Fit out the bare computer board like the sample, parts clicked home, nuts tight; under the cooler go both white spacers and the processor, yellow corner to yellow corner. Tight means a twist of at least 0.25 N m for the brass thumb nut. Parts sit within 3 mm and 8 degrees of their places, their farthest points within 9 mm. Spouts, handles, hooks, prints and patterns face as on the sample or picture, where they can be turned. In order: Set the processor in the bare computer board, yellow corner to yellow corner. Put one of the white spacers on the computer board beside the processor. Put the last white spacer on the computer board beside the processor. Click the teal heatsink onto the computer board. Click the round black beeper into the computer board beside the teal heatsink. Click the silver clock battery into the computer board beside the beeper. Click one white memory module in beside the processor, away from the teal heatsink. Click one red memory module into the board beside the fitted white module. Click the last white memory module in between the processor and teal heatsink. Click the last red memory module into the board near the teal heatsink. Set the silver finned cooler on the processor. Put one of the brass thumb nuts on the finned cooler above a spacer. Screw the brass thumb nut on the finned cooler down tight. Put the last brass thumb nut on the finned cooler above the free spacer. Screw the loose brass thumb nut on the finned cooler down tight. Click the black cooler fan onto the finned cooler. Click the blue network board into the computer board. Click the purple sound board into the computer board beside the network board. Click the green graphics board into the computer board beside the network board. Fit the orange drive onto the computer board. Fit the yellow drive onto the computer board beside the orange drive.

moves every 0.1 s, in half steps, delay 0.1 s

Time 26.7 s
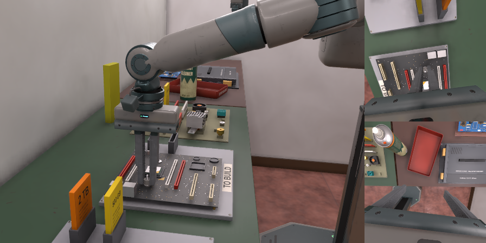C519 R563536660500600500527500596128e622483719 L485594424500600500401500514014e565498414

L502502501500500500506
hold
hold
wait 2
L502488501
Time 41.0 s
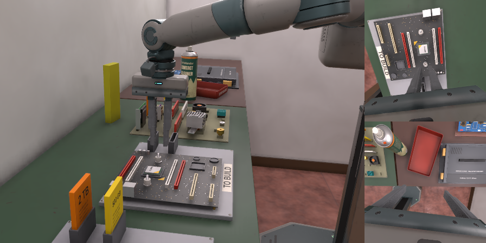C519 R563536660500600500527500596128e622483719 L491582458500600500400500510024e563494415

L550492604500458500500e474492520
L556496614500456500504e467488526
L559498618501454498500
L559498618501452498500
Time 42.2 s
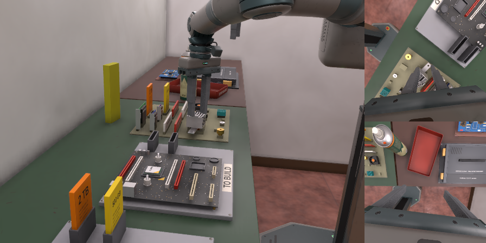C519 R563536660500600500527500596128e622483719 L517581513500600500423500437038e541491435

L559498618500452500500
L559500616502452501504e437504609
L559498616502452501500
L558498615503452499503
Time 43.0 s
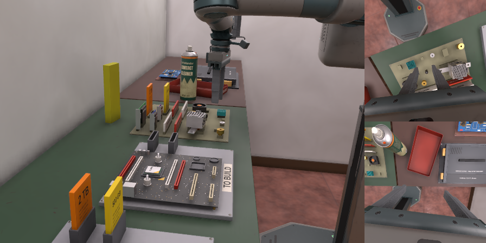C519 R563536660500600500527500596128e622483719 L537581556500600500473500404045e520494478

L529542553502478501500
L516544526
L507532508
L503518499
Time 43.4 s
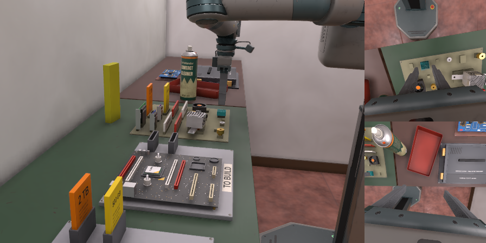C519 R563536660500600500527500596128e622483719 L542587565500600500485500401045e518499486

hold
hold
hold
hold
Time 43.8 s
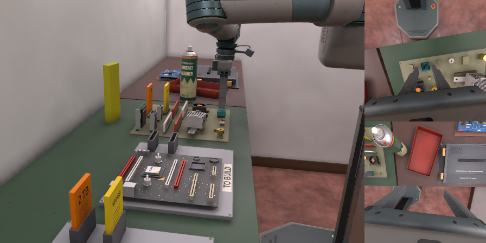C519 R563536660500600500527500596128e622483719 L542590565500600500485500401045e518500487

hold
L502500496
L501500494
hold
L502498496500498500500
hold
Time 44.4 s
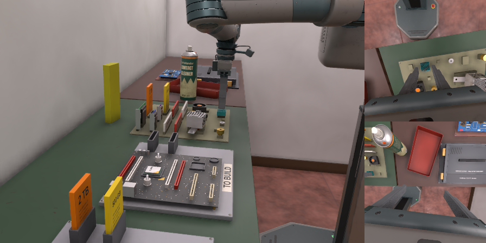C519 R563536660500600500527500596128e622483719 L542590564500600500485500401045e518501486

hold
hold
L502508496
L502516496
L502524496
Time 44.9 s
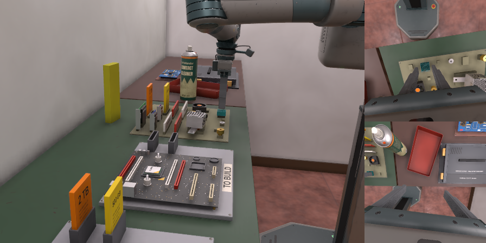C519 R563536660500600500527500596128e622483719 L542591564500600500486500401045e518502486

L501526498
L501526498
L501524498
hold
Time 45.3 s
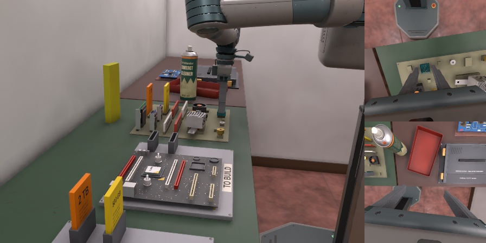C519 R563536660500600500527500596128e622483719 L542595564500600500486500401045e518504486

hold
L501500498
L501500498500500500460
L501500498500500500460
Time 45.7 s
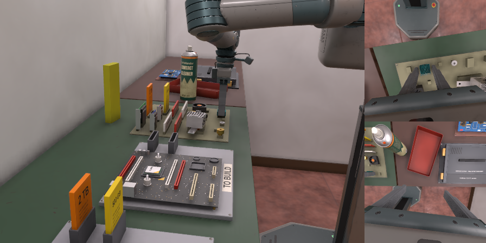C519 R563536660500600500527500596128e622483719 L542597564500600500486500401040e518506486

L501498498500500500468
hold
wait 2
L502486496e499486502
L502472496
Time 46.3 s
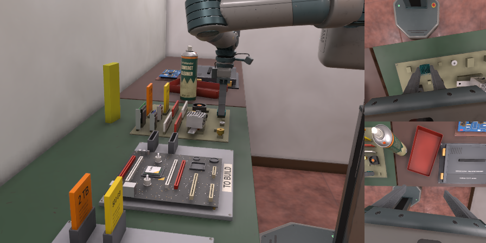C519 R563536660500600500527500596128e622483719 L542597564500600500486500401032e518505487

L500458487
L497454471
L489464443
L483478415
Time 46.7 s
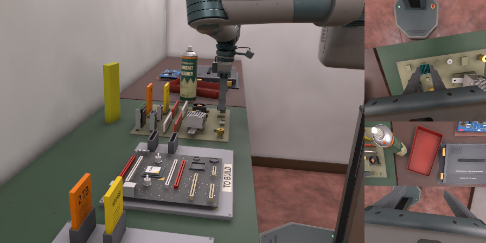C519 R563536660500600500527500596128e622483719 L541590562500600500486500401032e518501484

L476492389e533482384
L471496373
L469498363
L470500361
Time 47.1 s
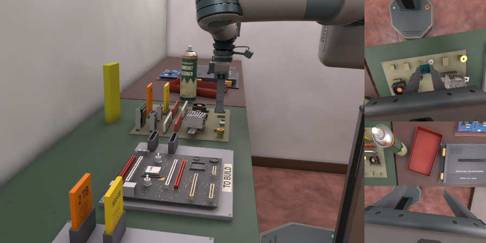C519 R563536660500600500527500596128e622483720 L537589543500600500486500401032e523498466

L470500361e574490365
L470500361e583488374
L470498361
L470498361
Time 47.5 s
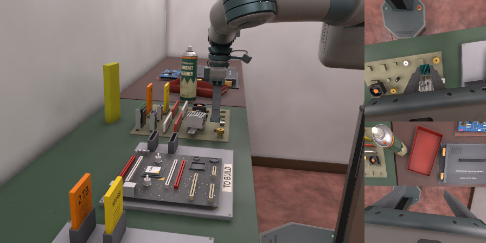C519 R563536660500600500527500596128e622483719 L531589519500600501486501401032e537496441

L469498360
L469498360
L469498363e594498418
L469498363e592498430
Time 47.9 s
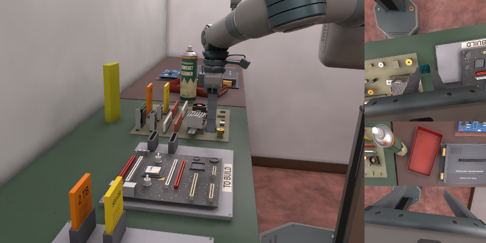C519 R563536660500600500527500596128e622483719 L525589492500600501486501401032e559496418

L469498363e587500441
L469498363
L469498363
L472498366
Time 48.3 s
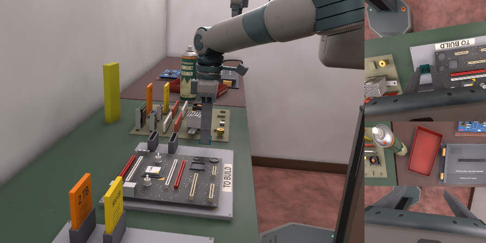C519 R563536660500600500527500596128e622483719 L520589472500600501486501401032e571496410

L474500381
L480502400
L486510432
L492518460
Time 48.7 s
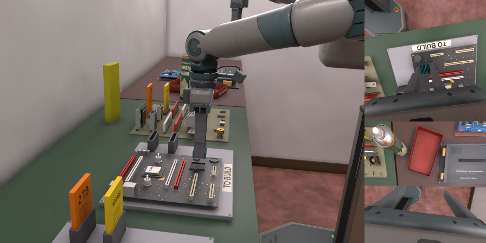C519 R563536660500600500527500596128e622483719 L515590450500600501486501401032e583497404

L498516483
hold
hold
hold
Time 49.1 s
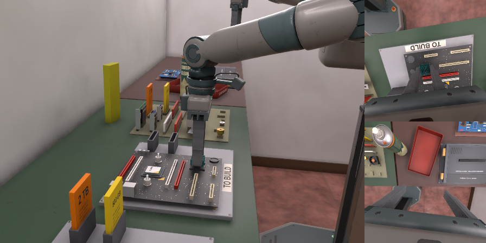C519 R563536660500600500527500596128e622483719 L514592448500600500486500401032e583498404

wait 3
L503496504
L502496505
hold
hold
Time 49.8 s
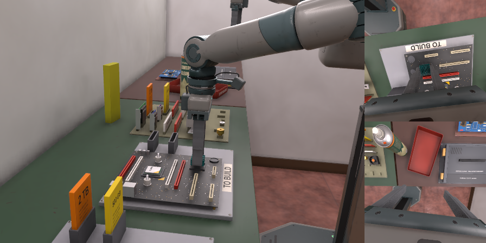C519 R563536660500600500527500596128e622483719 L514592449500600500486500401032e582498404

hold
L504500500
L504504500
L504506500
L503510499
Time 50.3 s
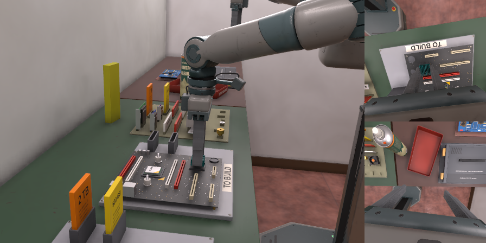C519 R563536660500600500527500596128e622483719 L515593449500600500486500401032e582498404

L502514501
L502518501
L502518501
L504522502501500498500
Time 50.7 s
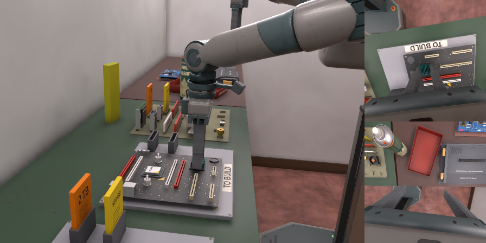C519 R563536660500600500527500596128e622483719 L515594448500600500486500401032e582498405

L502528501
L504532502
L504536500
L504538500
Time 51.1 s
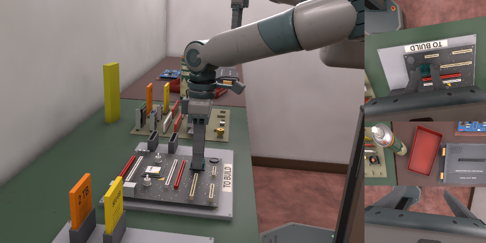C519 R564536660500600500527500596128e622483719 L515594448500600500486500401032e581498405

L504540500
L504542500
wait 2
L504532500
L504520500
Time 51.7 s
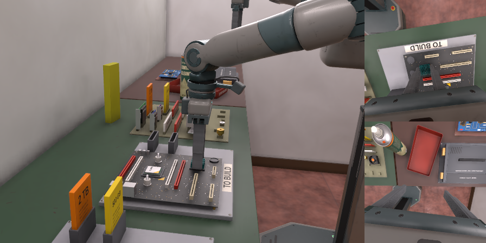C519 R564536660500600500527500596128e622483719 L515594448500600499486499401032e581498405

L504508502
L504498502
L504496502
hold
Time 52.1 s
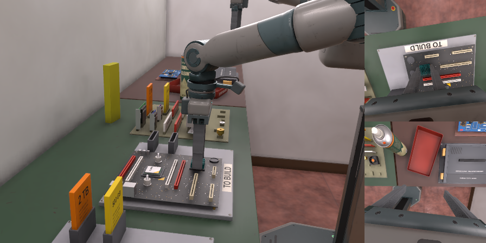C519 R563536660500600500527500596128e622483719 L515594448500600500486500401032e582498405

hold
hold
hold
L504496502501500498510
L502496501501500498507
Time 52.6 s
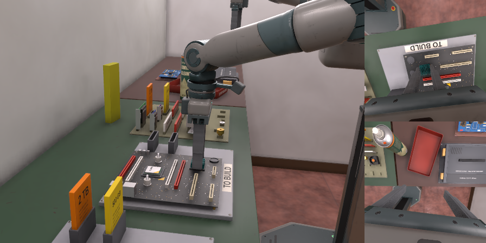C519 R563536660500600500527500596128e622483719 L515594448500600500486500401032e582498405

hold
L502498501
hold
hold
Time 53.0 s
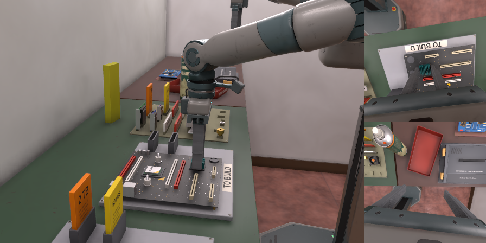C519 R563536660500600500527500596128e622483719 L515594448501600500486500401039e582498405

L504496502
L504486502
L504470502
L503448508
L504434518
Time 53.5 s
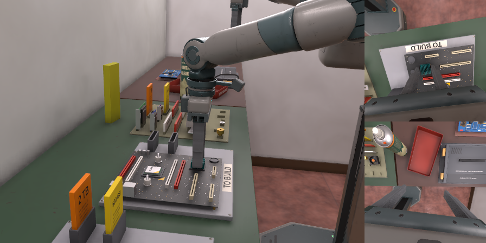C519 R563536660500600500527500596128e622483719 L515592449501600500486500401039e582498404

L508436542
L510448568500500500497
Re498502499 L512468599e451486522
L513484619e432484532
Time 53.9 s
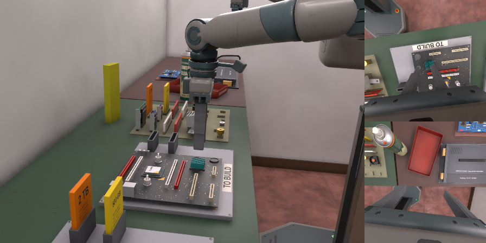C519 R563536660500600500527500596128e622483719 L516582454500600500486500401036e582497405

L516492630e417482543
L518498635
L520498636
L520500636502500501496
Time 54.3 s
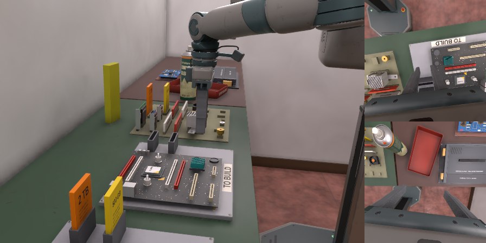C519 R563536660500600500527500596128e622483719 L517580476500600500486500401036e569494411

L518498635e402488576
L518498635
L516498634
L518498635
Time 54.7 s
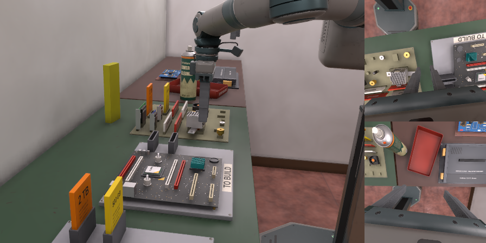C519 R563536660500600500527500596128e622483719 L520580499500600500486500401032e553492423

L518498635e406496613
L518498635500502500496e410492618
L518498635e416496628
L518500635e424500630
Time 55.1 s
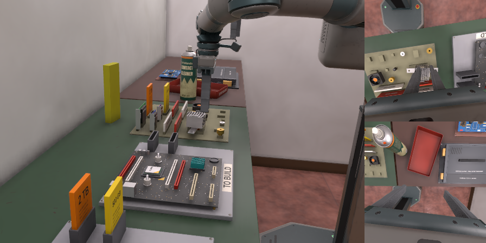C519 R563536660500600500527500596128e622483719 L523580525500600499486499401028e533491447

L516504630e435504626
L516510618
L512530594
L511548566
